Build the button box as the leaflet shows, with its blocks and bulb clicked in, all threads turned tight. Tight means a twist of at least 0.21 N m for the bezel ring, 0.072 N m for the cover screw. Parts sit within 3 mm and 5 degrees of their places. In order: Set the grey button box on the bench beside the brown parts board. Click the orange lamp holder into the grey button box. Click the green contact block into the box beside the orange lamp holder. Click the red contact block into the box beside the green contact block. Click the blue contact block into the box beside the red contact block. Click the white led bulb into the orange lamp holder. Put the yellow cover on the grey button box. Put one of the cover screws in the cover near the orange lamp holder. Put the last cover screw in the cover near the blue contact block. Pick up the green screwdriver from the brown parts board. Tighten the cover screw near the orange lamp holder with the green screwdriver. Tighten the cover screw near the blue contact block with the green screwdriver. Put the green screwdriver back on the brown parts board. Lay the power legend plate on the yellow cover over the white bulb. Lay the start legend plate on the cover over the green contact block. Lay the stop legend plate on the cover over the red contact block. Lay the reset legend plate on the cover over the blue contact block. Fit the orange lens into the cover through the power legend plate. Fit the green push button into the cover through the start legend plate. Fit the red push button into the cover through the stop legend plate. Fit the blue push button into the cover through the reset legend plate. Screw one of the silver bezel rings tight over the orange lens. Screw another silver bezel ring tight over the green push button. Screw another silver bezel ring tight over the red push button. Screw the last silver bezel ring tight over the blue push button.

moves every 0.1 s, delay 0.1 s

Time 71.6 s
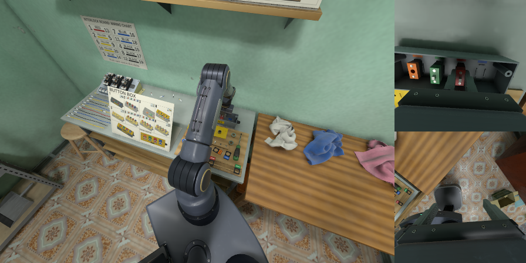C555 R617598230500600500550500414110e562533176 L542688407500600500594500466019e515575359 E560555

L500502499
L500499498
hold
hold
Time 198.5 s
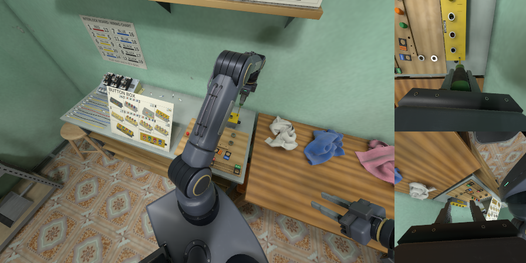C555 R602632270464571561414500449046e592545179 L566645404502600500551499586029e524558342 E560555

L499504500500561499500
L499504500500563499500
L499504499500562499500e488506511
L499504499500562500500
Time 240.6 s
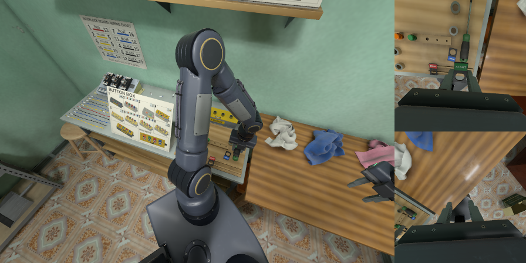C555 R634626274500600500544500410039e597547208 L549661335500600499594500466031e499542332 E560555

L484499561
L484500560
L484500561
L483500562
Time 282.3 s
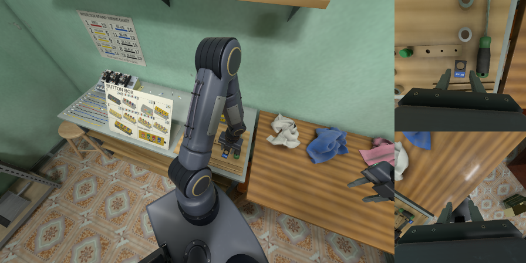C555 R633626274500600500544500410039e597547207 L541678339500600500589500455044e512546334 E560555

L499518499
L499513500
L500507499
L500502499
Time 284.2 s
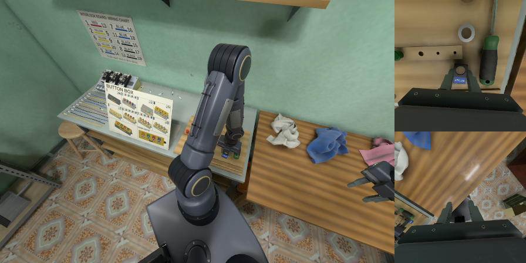C555 R633626274500600500544500410039e597547207 L541685339500600500589500455031e520551336 E560555

L499465499
L500455500500501500500
L500448504500506500500
L502448509500513500500
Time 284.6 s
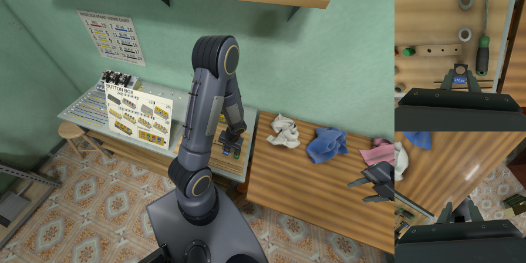C555 R633626274500600500544500410039e597547207 L540675339500600500589500455031e508543331 E560555

L503460516500523500500
L505475522500532500500
L506487527500536500500
L506494528500537501500
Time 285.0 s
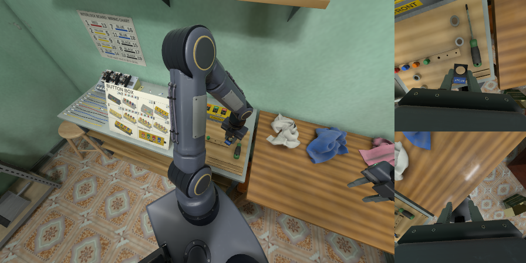C555 R634626274500600500544500410039e597547208 L542656345501600500571499430031e495538325 E560555

L506498529500541500500
L507499531501544500500
L507500532501545500500
L508500532501545500500
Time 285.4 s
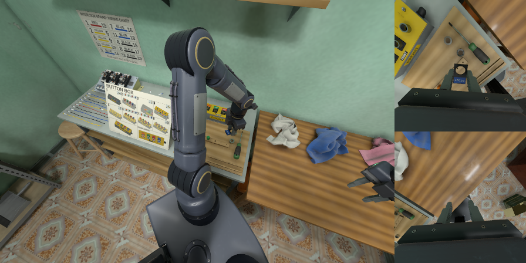C555 R634626274500600500544500410039e597547207 L544655356500600499529499404031e495541331 E560555

L507500533500546500500
L507499533500546500500e499517521
L507499532500546499500
L508499533500547499500
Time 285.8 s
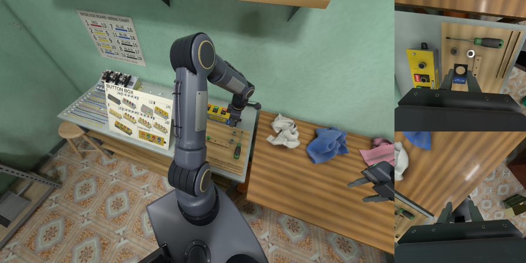C555 R633626274500600500544500410039e597547207 L548655371500600500459499409031e496547339 E560555

L508499532501546500500
L507499532501546500500
L507500531501544500500
L506500529500541500500
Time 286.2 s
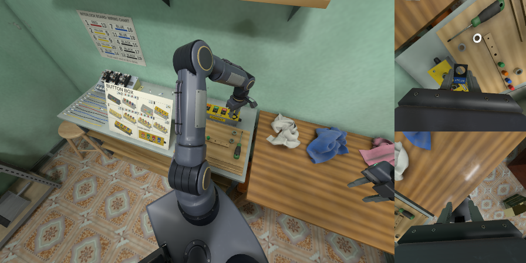C555 R633626274500600500544500410039e597547207 L551655385500600500411500454031e496555347 E560555

L506502527500539500500
L506505525500536499500
L506514522501533499500
L505521519501528500500
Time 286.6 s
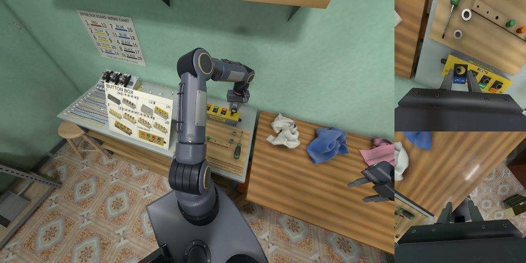C555 R633626274500600500544500410039e597547207 L554656395500600499400500502031e498564354 E560555

L503522511501517500500
L500518504500507500500
L499510499
hold
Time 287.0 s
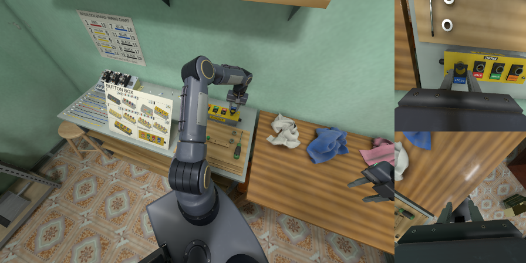C555 R633626274500600500544500410039e597547207 L555665402500600500406500534031e500572358 E560555

hold
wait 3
L500498498
hold
hold
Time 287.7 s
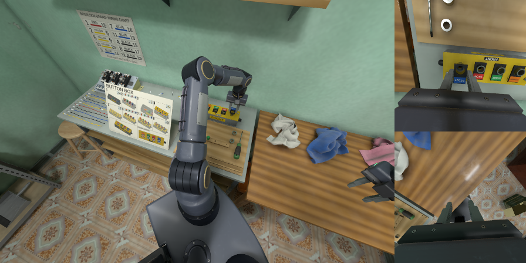C555 R633626274500600500544500410039e597547207 L555666402500600500406500534031e500572359 E560555

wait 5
L500500498
L500502498
L499504499
L499505499
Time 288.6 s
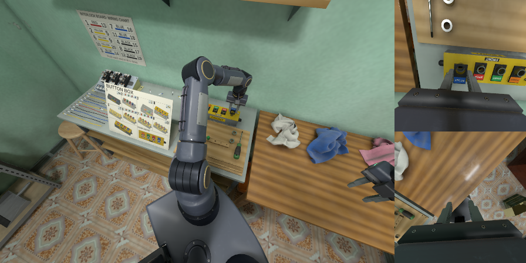C555 R633626274500600500544500410039e597547207 L556666402500600500406500534031e500572359 E560555

L499505499
L500505499
L500505499
L500505499
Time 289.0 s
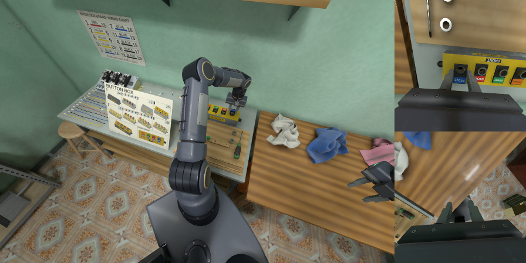C555 R633626274500600500544500410039e597547207 L556668402500600500406500534031e500574359 E560555

L499504499
L499505499
L500505499
L500504499
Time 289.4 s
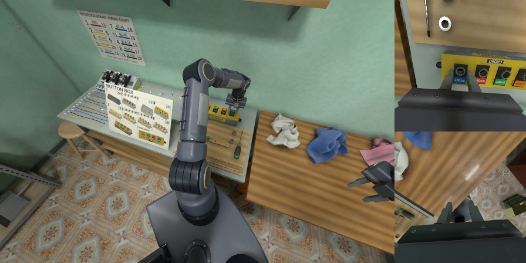C555 R633626274500600500544500410039e597547207 L555671402500600500406500534031e501575360 E560555

hold
hold
L499499498500500500510
L499499498500500500509
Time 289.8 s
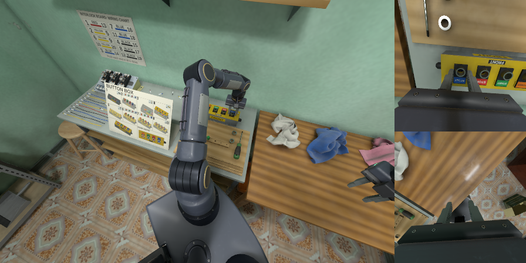C555 R633626274500600500544500410039e597547207 L556672402500600500406500534031e501575360 E560555

hold
hold
hold
L500499499
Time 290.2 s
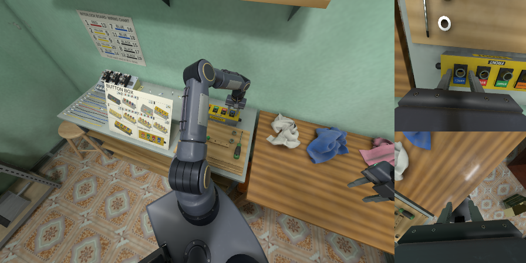C555 R633626274500600500544500410039e597547207 L555672402500600500406500534040e501575360 E560555

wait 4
L500490499
L499479498500499500500
L494465495500495500500
L487459490500489500495e484474486
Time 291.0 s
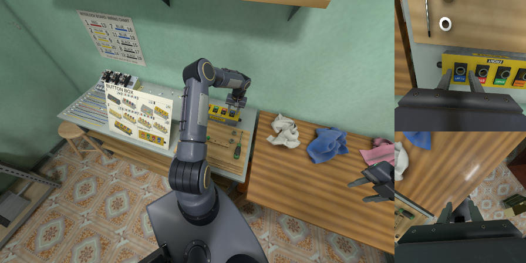C555 R633626274500600500544500410039e597547207 L555669402500600500406500534040e500573359 E560555

L476465482501479500500
L464478474500469500500
L455490468500461500500
L450496465500456500496
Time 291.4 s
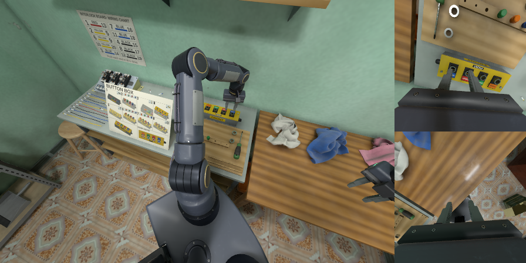C555 R633626274500600500544500410039e597547207 L547656395500600500400500507035e492560351 E560555

L450499463499455500500
L450499463499455500500
L450500463500455500500
L452501465500457500500
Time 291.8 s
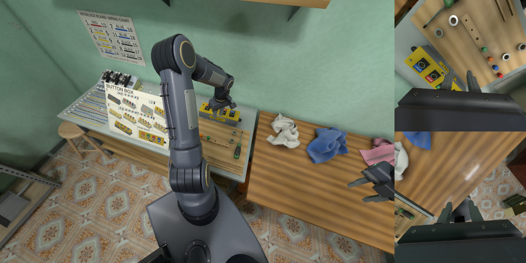C555 R633626274500600500544500410039e597547207 L529655383500600500412500453031e484547337 E560555

L457508468499462500500
L464517474499468500500
L476527483500479500500
L488531491500489500500
